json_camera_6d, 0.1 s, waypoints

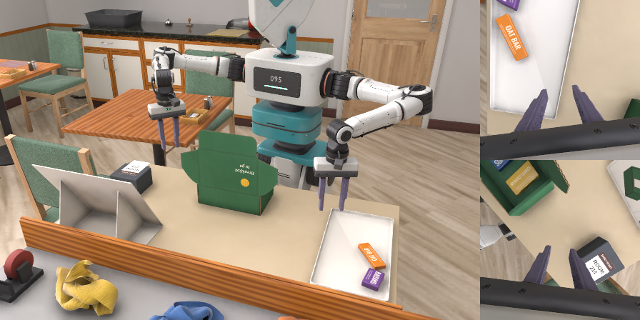R -265 -58 1587, 1 89 45, -91 20 -37, 40. L 293 147 1344, 0 89 46, -100 0 1, 54. Base. Camera 845, -1 -89 -45
{"right": {"position": [-0.265, -0.058, 1.587], "rotation": [0.424, 0.408, -0.809, -0.906, 0.201, -0.373], "gripper": 0.040}, "left": {"position": [0.293, 0.147, 1.344], "rotation": [-0.012, 0.456, -0.890, -1.000, -0.002, 0.013], "gripper": 0.054}, "base": [0.000, 0.000, 0.000]}

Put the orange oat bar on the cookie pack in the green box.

{"right": {"position": [-0.265, -0.057, 1.587], "rotation": [0.415, 0.407, -0.813, -0.910, 0.196, -0.366], "gripper": 0.040}, "left": {"position": [0.328, 0.175, 1.304], "rotation": [-0.004, 0.449, -0.894, -1.000, 0.007, 0.008], "gripper": 0.054}, "base": [0.000, 0.000, 0.000]}
